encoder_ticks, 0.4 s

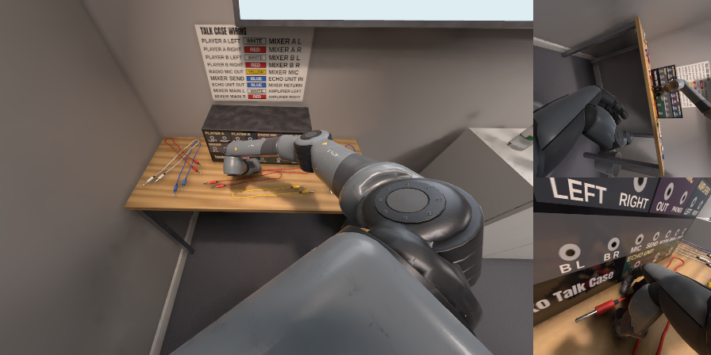R joints 57 35 -78 52 -145 72 -32, 658 -282 800, 41 -1 -91, -4 -100 -1, 14, tips 17 24 107, 26 66 109, 6 44 75, -13 41 68. L joints -53 24 -25 74 -28 68 129, 84 146 786, 21 -96 19, -87 -9 49, 24, tips 16 -27 124, 25 -67 125, 6 -67 125, -14 -67 121. Torso joints 742. Base. Head -32 52. Camera 113 -40 1490, 52 -33 -79, -54 -84 0
2701,2449,1157,2641,400,2867,1681,14,17,24,107,26,66,109,6,44,75,-13,41,68,1440,2317,1765,2892,1724,2816,3511,24,16,-27,124,25,-67,125,6,-67,125,-14,-67,121,742,0,0,2048,1679,2641

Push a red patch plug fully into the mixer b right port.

2710,2495,1154,2708,411,2892,1688,12,17,27,107,26,66,109,6,44,75,-13,41,67,1440,2318,1765,2892,1724,2816,3512,24,17,-27,124,25,-67,125,6,-67,125,-15,-67,121,742,0,0,2048,1679,2640
